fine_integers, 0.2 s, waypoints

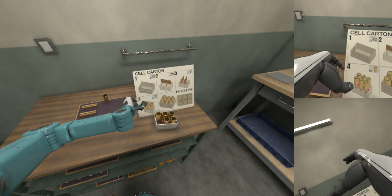R 426 3 591, 34 90 -26, 91 -25 34, 96, tips 15 -12 123, 21 106 124, 4 106 125. L 543 115 131, 58 -42 -70, -66 -74 -11, 30, tips 15 -15 124, 15 -78 126, 7 -44 74. Base. Camera 153 12 544, 73 10 -67, 14 -99 0
42592,330,59148,-15320,-15259,-15101,9600,1502,-1200,12308,2122,10561,12426,404,10631,12533,54291,11508,13124,25370,-10356,11259,3040,1534,-1542,12431,1506,-7805,12551,655,-4358,7363,0,0,0

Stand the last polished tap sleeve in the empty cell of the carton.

42603,327,59186,-15329,-15258,-15102,9600,1500,-1198,12309,2123,10560,12426,403,10630,12534,54463,16984,12806,24896,-10192,11365,3067,1543,-1470,12433,1512,-7757,12549,657,-4363,7371,5,-28,0
